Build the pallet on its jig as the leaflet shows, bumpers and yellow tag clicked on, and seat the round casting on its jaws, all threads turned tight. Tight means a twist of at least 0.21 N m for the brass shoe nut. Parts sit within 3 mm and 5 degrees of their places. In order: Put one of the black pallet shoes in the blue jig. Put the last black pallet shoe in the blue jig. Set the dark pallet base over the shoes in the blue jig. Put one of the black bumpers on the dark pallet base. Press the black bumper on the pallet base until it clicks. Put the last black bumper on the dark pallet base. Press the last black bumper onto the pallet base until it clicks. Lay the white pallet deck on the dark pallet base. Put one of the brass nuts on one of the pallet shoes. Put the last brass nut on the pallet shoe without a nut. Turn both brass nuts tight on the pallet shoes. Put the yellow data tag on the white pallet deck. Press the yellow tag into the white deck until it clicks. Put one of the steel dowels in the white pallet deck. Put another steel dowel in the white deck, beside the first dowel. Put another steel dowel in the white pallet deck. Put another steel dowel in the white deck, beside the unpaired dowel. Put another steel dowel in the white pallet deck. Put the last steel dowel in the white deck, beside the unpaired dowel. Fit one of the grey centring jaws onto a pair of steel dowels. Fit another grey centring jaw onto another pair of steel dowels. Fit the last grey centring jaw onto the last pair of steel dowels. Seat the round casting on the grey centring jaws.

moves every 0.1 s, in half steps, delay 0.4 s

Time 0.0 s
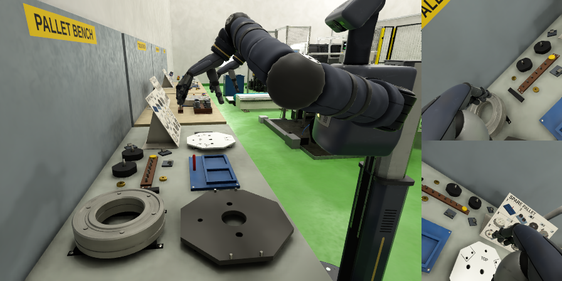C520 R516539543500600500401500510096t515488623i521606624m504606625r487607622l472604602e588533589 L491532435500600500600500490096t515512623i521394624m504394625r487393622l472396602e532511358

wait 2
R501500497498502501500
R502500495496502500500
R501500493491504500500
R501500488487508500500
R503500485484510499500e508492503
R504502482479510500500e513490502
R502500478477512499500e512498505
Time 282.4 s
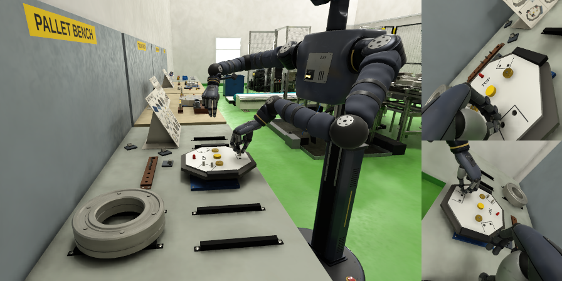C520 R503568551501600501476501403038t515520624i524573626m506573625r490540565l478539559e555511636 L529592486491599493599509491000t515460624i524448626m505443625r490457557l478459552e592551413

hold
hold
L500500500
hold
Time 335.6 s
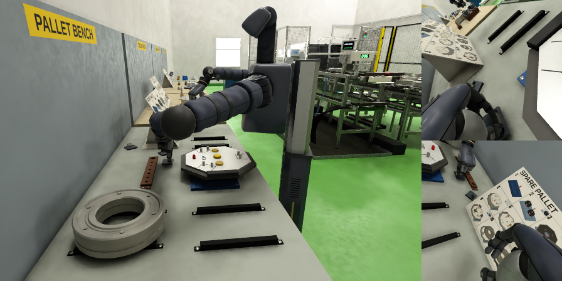C520 R480573618500600500424500435022t515528624i524565625m507565625r490540566l479539560e573533656 L453607507500600500499500400004t515466623i515438625m507456565r491459558l479460552e476542410

L570442500500556500500e487480514
L574450499499556498500e482478518
L581456500499556498500
L584468501499554498500
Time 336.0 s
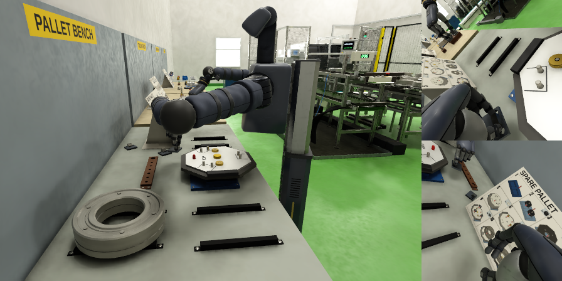C520 R481573618500600500424500435022t515528624i524565625m507565625r490540566l479539560e573533656 L463592507499600500470500405005t515466623i515438625m507455563r490459557l478459551e476538409

L581486500499548498500
L558514499499534498500
L533534498499520498500
L513530500
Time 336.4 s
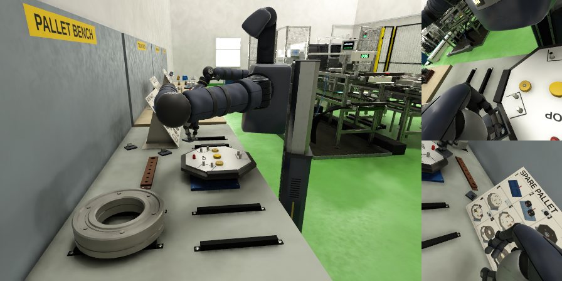C520 R480573618500600500424500435022t515528624i524565625m507565625r490540566l479539560e573534656 L480582507499600500433499426005t515466623i515438625m507455563r490458556l478459551e473534412

L504518500
L500508500
hold
hold
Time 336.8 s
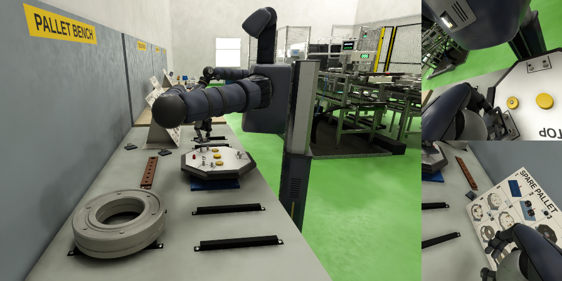C520 R481573618500600500424500435022t515528624i524565625m507565625r490540566l479539560e573534656 L491585507500600500418500443005t515466623i515438625m507455563r490458556l478459551e469536417

hold
L500500500502500499500
L500502500506502499500
L499506498506502499500
L499512498504500498500
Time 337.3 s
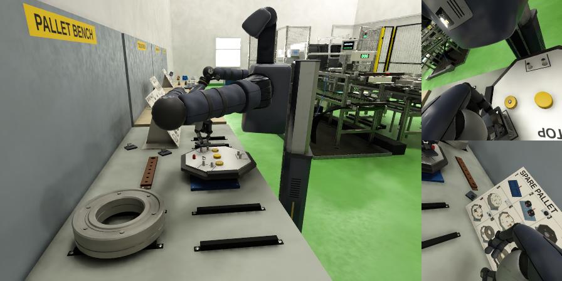C520 R480573618500600500424500435022t515528624i524565625m507565625r490540566l479539560e573534656 L491587507500600500418500442005t515466623i515438625m507455563r490458556l478459551e469538417

L500516500
L500518500
L500516500
L500510500
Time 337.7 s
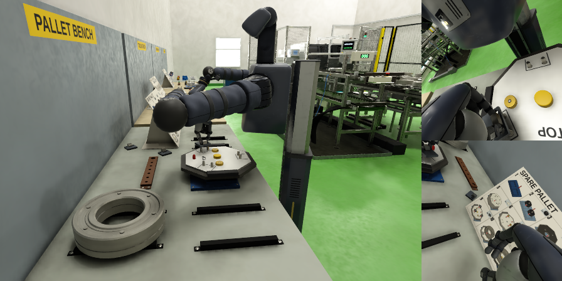C520 R481573618500600500424500435022t515528624i524565625m507565625r490540566l479539560e573534656 L491588507501600503418502443005t515466623i515438625m507455563r490458556l478459551e470539416

Le499492498
Lt505461479i509541475r500499499
hold
hold
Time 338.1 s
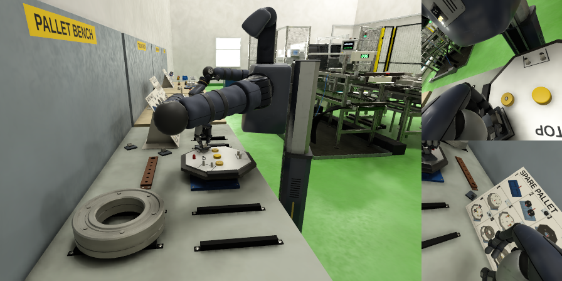C520 R480573618500600500424500435022t515528624i524565625m507565625r490540566l479539560e573534656 L491592507501600503418503443005t515466623i515438625m507455563r490458556l478459551e470541416

L500502500t502478492i504523491
Lt500499500i499500500r500501500
Lt500501500i500498500
Lt500502500i500497500
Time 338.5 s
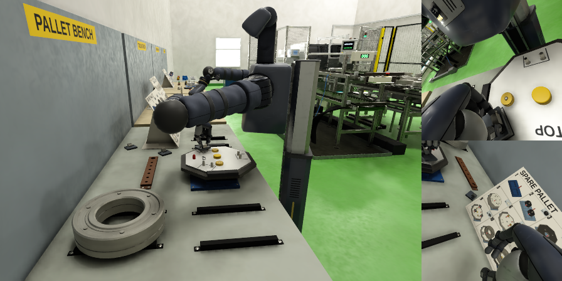C520 R481573618500600500424500435022t515528624i524565625m507565625r490540566l479539560e573533656 L491592507501600503418503443005t515466623i515438625m507455563r490457556l478459551e470540416

Lt500504500i500497500
Lt500509500i500495500m500500502r500501502l500501501
Lt500510501i500494500m500501507r500501504l501503503
Lt500510501i500494500m500502508l500502505
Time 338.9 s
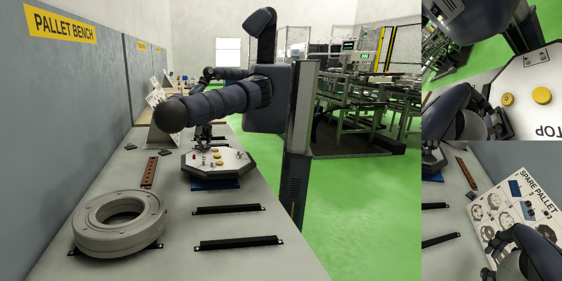C520 R481573618500600500424500435022t515528624i524565625m507565625r490540566l479539560e573533656 L491592507501600503418503443008t515468624i515435625m507455563r490458556l478459551e470540416

Lt500504501i500495500m500501507r500501506
Lt500499500i500499500m500500505l500500502
Li500503500r500500504l501500502
Lm500500502r500500502
